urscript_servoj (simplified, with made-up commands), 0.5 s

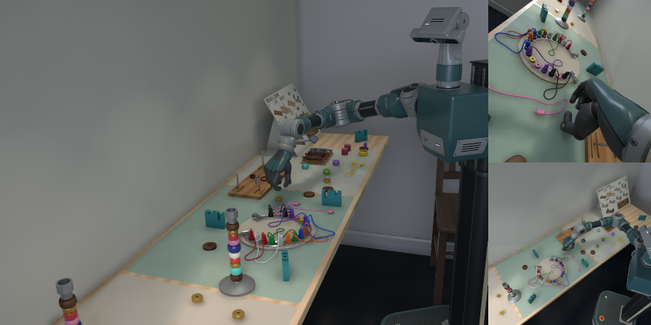R joints 61 56 -64 102 77 -57 1, 561 -156 57, -2 4 -100, 76 65 1, 10, tips 18 30 106, 18 65 108, 6 44 74, -10 40 66, -22 39 60. Torso joints 625. Base. Camera 937 1401 699, -15 -94 -32, -98 18 -6
servoj([1.0676, 0.9814, -1.1251, 1.7799, 1.3363, -0.9887, 0.0228])
rq_move(230)
set_thumb([0.018, 0.030, 0.106])
set_index([0.018, 0.065, 0.108])
set_middle([0.006, 0.044, 0.074])
set_ring([-0.010, 0.040, 0.066])
set_little([-0.022, 0.039, 0.060])
set_torso([0.625])
set_base([0.000, 0.000, 0.0000])

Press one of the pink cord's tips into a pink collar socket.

servoj([1.0531, 0.8912, -1.0732, 1.4668, 1.8613, -1.2512, -0.6764])
rq_move(229)
set_thumb([0.018, 0.029, 0.106])
set_index([0.018, 0.064, 0.108])
set_ring([-0.010, 0.040, 0.065])
set_little([-0.021, 0.040, 0.059])
set_base([0.000, 0.000, 0.0002])
